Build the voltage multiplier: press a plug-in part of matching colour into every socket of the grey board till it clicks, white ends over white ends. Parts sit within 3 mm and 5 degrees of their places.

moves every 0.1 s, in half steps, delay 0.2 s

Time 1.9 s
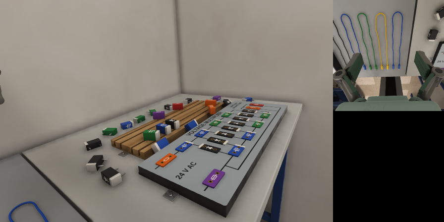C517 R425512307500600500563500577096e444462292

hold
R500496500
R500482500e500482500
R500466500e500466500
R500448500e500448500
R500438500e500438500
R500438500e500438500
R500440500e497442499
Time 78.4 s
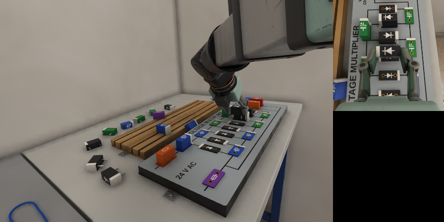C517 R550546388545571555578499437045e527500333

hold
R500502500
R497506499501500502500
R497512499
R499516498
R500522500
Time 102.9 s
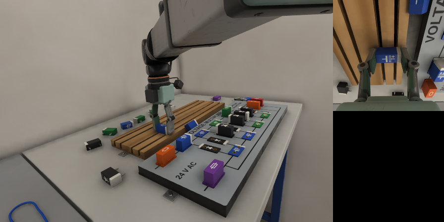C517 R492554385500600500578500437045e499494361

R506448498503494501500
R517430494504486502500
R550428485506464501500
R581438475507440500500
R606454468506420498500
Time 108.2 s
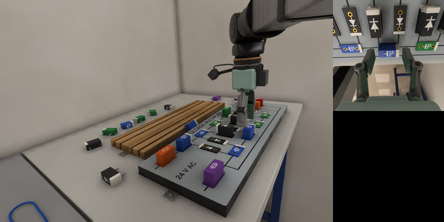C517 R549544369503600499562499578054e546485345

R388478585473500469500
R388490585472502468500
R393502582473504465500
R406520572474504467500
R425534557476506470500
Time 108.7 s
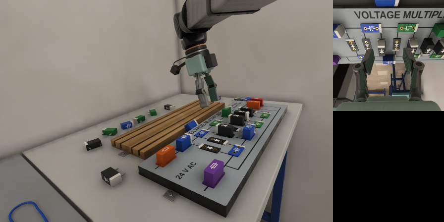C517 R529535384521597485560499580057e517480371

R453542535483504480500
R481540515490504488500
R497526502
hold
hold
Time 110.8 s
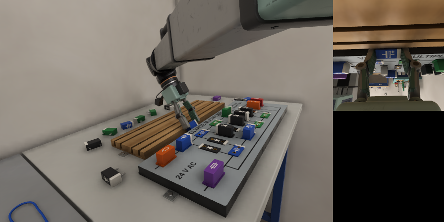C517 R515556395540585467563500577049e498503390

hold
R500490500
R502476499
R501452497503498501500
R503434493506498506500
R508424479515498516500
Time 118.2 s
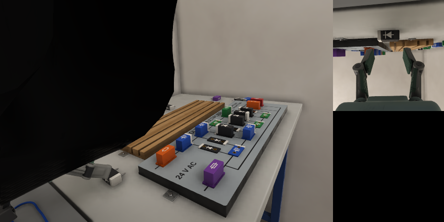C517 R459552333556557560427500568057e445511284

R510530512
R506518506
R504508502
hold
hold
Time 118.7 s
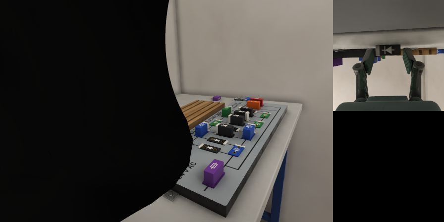C517 R461559336556557560427500568057e447518287

R500500500498500501473
hold
hold
hold
hold
hold
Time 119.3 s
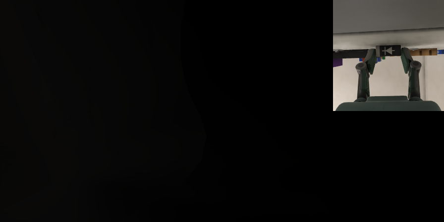C517 R461559336556558560427500568049e448518287

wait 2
R500490500
R503474501
R510450505498502504500
R523434509491508508500
R546428520479514511500
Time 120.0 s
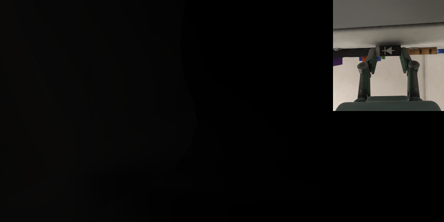C517 R461558336556558559427500568045e448516287

R568432528465520515500
R583440537455522519500
R589450538448520523500
R590460540448518526500
R591468539448514531500
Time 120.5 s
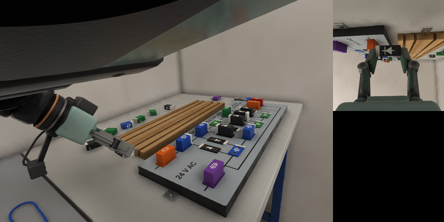C517 R472543340555573541434507575045e458497299

R592474541450510534500
R591478539452508536500
R591482539454504539500
R590486540457502544500
R591490539461500546500
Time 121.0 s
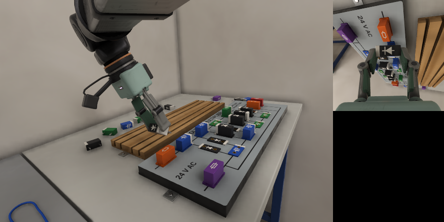C517 R493536349537593503439522576045e483482325

R590494537466498550500
R589500538468496554500
R587506537472494556500
R587516537474494557500
R584526534477494557500
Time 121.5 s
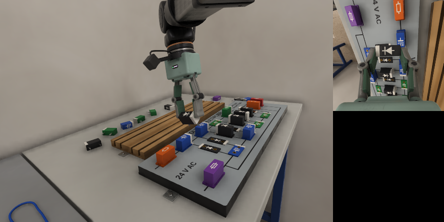C517 R512534358502597474430520569045e516478348

R569544527480496551500
R552558522484496539500
R529558512490498521500
R513546506
R503528501499500503500
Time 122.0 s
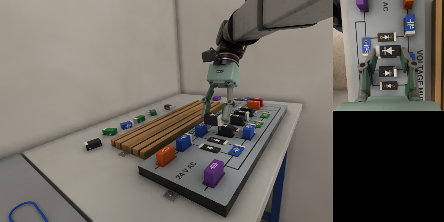C517 R528540364469585459423503564045e547491364

hold
hold
hold
R502504499499500498500
R502508499
R502512499
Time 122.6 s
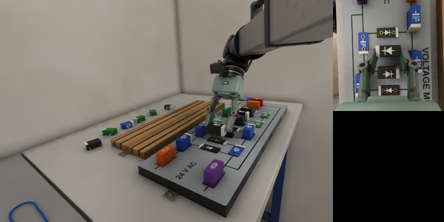C517 R531548365463582456422499563045e550497366

R502516499
R499520498
R498524497502500499500
R497532495502500496500
R494534494
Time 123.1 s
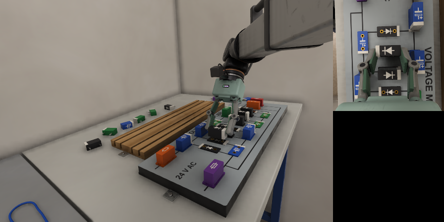C517 R531550365464582455422500563045e550499366

R496532493
hold
R498512497500500500500
R500502500498500501500
R500500500
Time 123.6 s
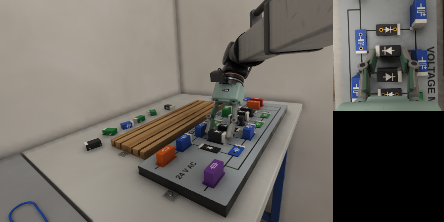C517 R531552365464582456422500563045e550501366

hold
hold
R500498500500502500510
R500498500500502500509
hold
R500500500
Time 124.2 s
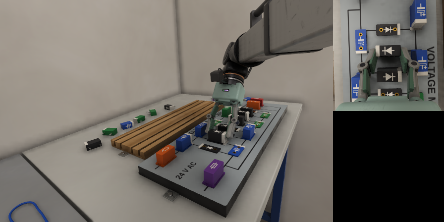C517 R531552365464582456422500563045e550501366

hold
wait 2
R500486500
R498466501500498500500
R487436506506496498500
R470416512514494496503
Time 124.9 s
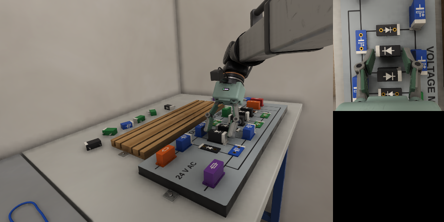C517 R531552365463582456423500564054e550501365

R440414524521490492500
R412424537526486488500
R389440549527482487500
R378456554527482487500
R372468556526482488500
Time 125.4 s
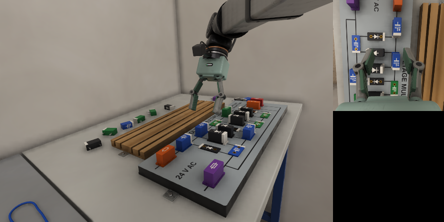C517 R520534370471589465418496558057e540484365

R370478557526482488500
R368486558524482489500
R366494557524482489500
R366500557524484489500
R366508557522484490500
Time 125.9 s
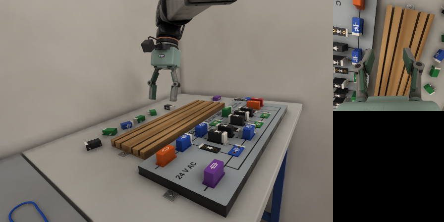C517 R491528382484597479411495544057e509474369

R367516559522484490500
R368524560520484490500
R368536558518486491500
R376548555516486492500
R396562545512488492500
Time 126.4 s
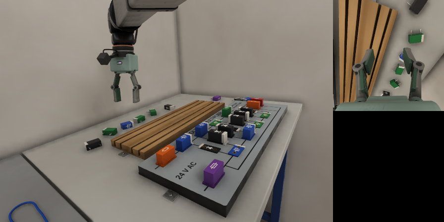C517 R465531394493600493406496533057e478474375

R421572536507490493500
R452564521501494494500
R479548511
R494528502
hold
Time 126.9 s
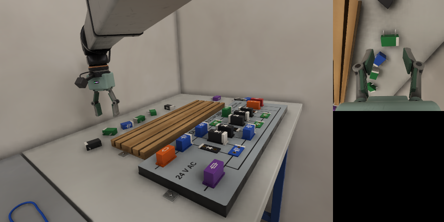C517 R443545404500600500403500524057e455485381

hold
hold
R500516500
R498536501500498500500
R498556501
R498562501
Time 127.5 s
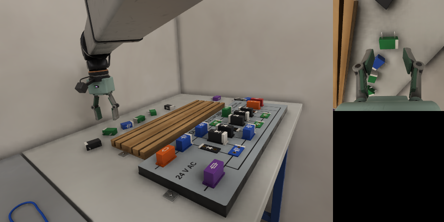C517 R443548404500600500403500524057e454489382

R500554500
R500538500
R500522500
R500510500
hold
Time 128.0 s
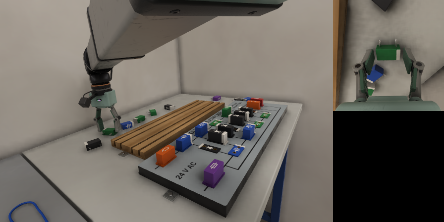C517 R442559404500600500403500523057e453499382

R500502500500500500473
R500500500
hold
hold
hold
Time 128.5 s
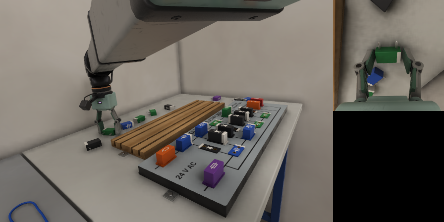C517 R442560404500600500403500523048e453500382

hold
R500488500
R502474499
R515452498503508501500
R535436495504518502500
R571432488505536504500
